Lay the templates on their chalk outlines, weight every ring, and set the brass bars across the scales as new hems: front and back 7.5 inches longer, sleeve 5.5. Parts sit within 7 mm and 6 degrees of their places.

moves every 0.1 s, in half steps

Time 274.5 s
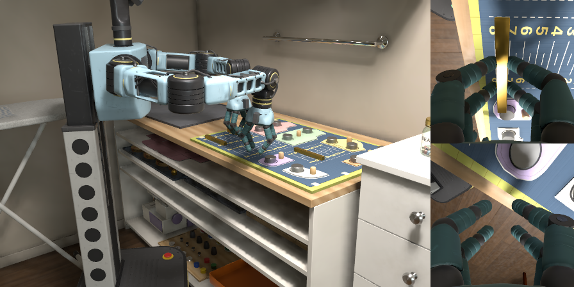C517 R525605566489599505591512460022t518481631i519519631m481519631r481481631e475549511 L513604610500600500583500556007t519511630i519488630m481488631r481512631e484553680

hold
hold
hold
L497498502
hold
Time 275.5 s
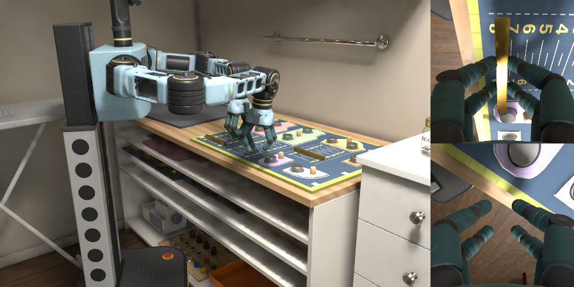C517 R525605566489599505591512460022t518481631i519519631m481519631r481481631e475549511 L514608609500600500583500556007t519511630i519488630m481488631r481512631e484555679

L502562499
L498548501
L497532502t500482492i500530481m500531480r500469481
L498516504t500494498i500511495m500512495r500488495
Lt500501500i500499500m500499500r500501500
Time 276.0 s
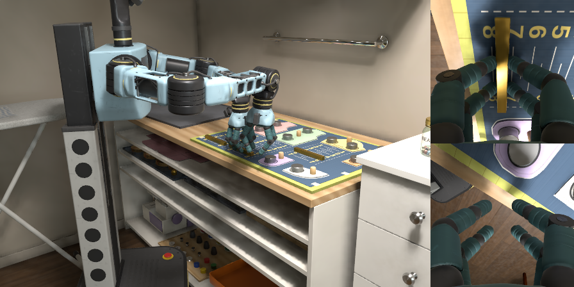C517 R525605566489599505591512460022t518481631i519519631m481519631r481481631e475549511 L514619609500600500583500556008t519512630i519488630m481488631r481512631e483560678

L498500501t500503500i500497500m500497500r500503500
Lt500504500i500496500m500496500r500504500
hold
hold
Lt500501500i500498500m500497500r500503500
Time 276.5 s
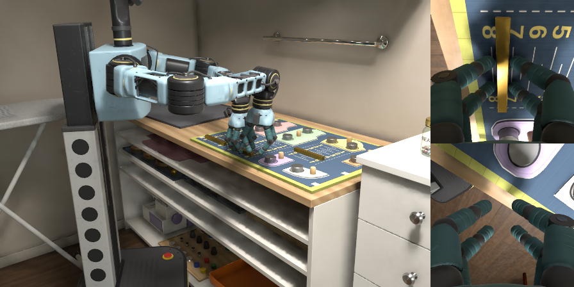C517 R525605565489599505591512460022t518481631i519519631m481519631r481481631e475549511 L514619609500600500583500556017t519517631i519483630m481483631r481517631e483560678

Lt500502500
hold
Li500499501
hold
Lt500501501
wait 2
R496494501 L497492502
R491486501 L497480502
R486474500 L498460501
R481464501t500494500i500507500m500507500r500494500 L497440502t500505500i500494500m500495500r500505500
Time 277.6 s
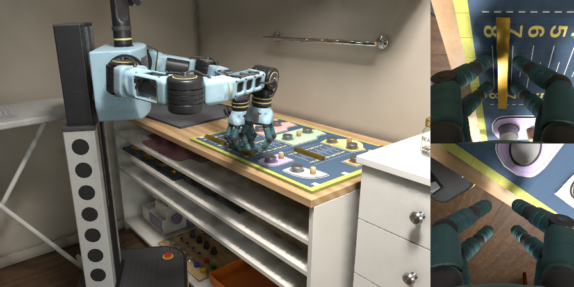C517 R524603565490599505591512460022t518481631i519519631m481519631r481481631e474549510 L514616609500600500583500556021t519519632i519481631m481481631r481519631e483558679

R476456500t500491500i500509500m500509500r500491500 L493422505t500509500i500491500m500491500r500509500
R473450499 L488412508
R473448499 L480414514m500494500r500506500e505458514
R471448500 L470422520
R471448500 L465426526
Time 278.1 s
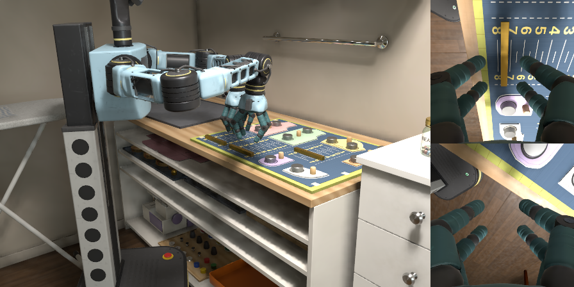C517 R519593565490599505591511460039t518472631i519527631m481528631r481472631e471546508 L511599610500600500583500556039t519528632i519473631m481472631r481528631e484551682

R474448501 L460426530
R474450501 L460426530
R477454501e497492499 L462432526e496462527
R480464499e496486498 L470446520e496458519
R486476500 L479464515e496462515
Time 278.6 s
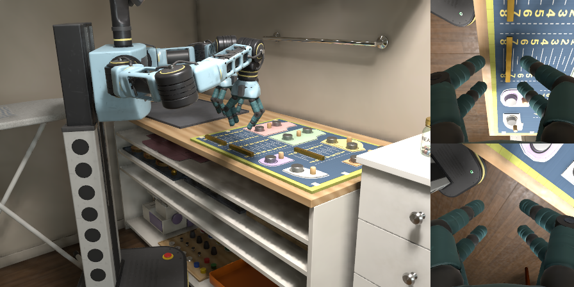C517 R514583565490599505591511460040t518472631i519528631m481528631r481472631e470543506 L504584616501600500583500556039t519528632i519472631m481472631r481528631e484543689

L488480508
hold
hold
hold
L497500502
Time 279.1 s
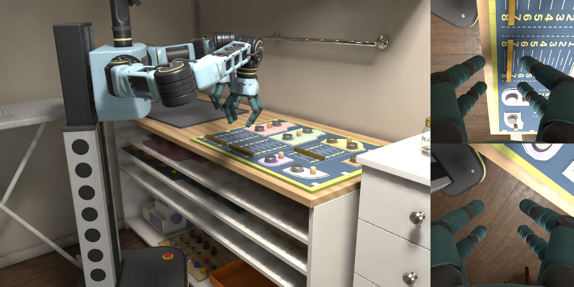C517 R513582565489599505591512460040t518472631i519528631m481528631r481472631e469542506 L502581617500600500583500556039t519528632i519472631m481472631r481528631e483540689

hold
hold
R498498504
hold
R498498504
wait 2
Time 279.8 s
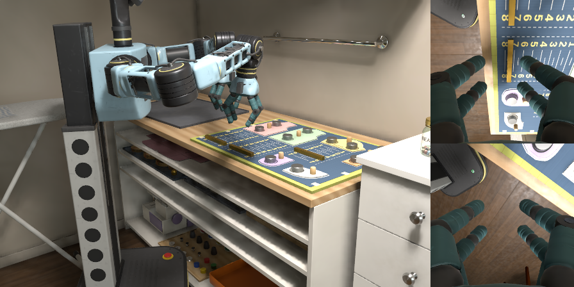C517 R513581565489599505591512460040t518472631i519528631m481528631r481472631e469542506 L502581617500600500583500556039t519528632i519472631m481472631r481528631e483540690

hold
hold
hold
hold
hold
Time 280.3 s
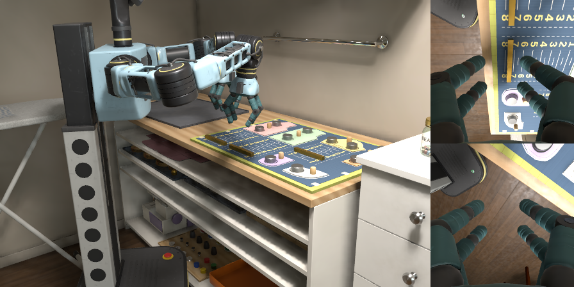C517 R513581565489599505591512460040t518472631i519528631m481528631r481472631e469542506 L502581617500600500583500556039t519528632i519472631m481472631r481528631e483540690

done
